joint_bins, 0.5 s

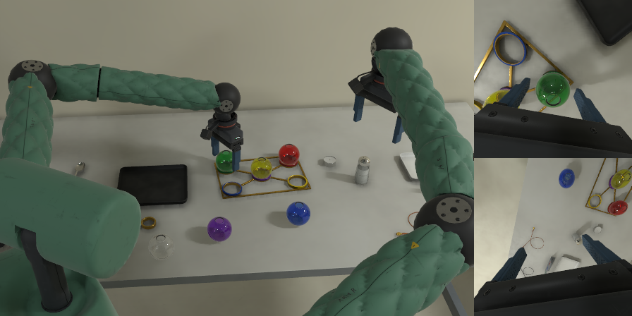R joints 108 8 -92 63 -75 98 -125, 909 106 292, 0 0 -100, 0 100 0, 110. L joints 115 66 -123 102 97 -78 32, 749 499 39, 0 0 -100, 0 100 0, 87. Torso joints 515. Camera -62 -555 1030, 51 62 -60, 78 -63 0

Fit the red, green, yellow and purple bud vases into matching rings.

128 128 128 127 128 128 128 255 135 109 137 119 142 115 136 201 128
